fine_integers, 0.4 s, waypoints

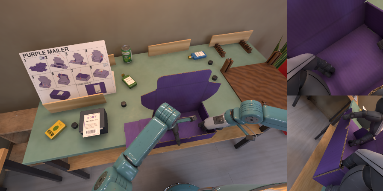R 384 -112 821, 13 -14 -98, 25 96 -10, 7, tips 16 39 123, 21 59 125, 5 64 123. L 379 65 846, -46 -20 -86, -88 0 47, 93, tips 17 4 124, 21 -105 124, 4 -103 126. Base. Camera 143 228 1517, 59 -8 -81, -18 -98 -4
38424,-11223,82130,3620,29628,-1815,740,1569,3903,12349,2063,5905,12467,475,6381,12338,37935,6543,84559,19164,-18178,-2734,9271,1662,355,12395,2112,-10548,12409,442,-10286,12593,0,0,0

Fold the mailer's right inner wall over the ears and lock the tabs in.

38524,-11205,82115,3620,29639,-1817,0,1647,4509,12146,2066,5432,12342,383,6246,12345,37789,6580,87770,18920,-18110,-2900,9600,1660,956,12388,2114,-10896,12300,456,-10477,12588,-3,39,1
